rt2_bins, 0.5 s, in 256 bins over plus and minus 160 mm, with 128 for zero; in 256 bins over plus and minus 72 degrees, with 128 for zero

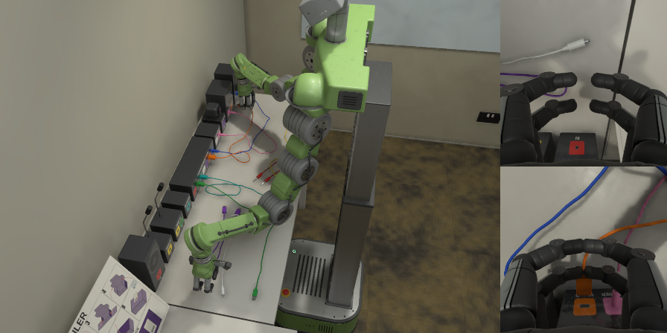R 457 -502 899, -14 1 -99, 0 100 0, 0, tips 19 -4 131, 18 5 131, -18 7 130, -18 -8 130. L 350 526 925, 0 0 -100, 0 100 0, 14, tips 19 15 130, 18 -15 130, -18 -16 130, -18 15 130. Base. Camera -31 1261 2249, 20 -69 -70, -97 -24 -4

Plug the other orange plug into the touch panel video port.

0 130 128 122 128 128 129 255 128 128 128 128 128 128 128 128 128 128 128 128 128 128 128 128 128 128 226 128 128 128 128 128 128 128 128 128 128 128 128 128 128 128
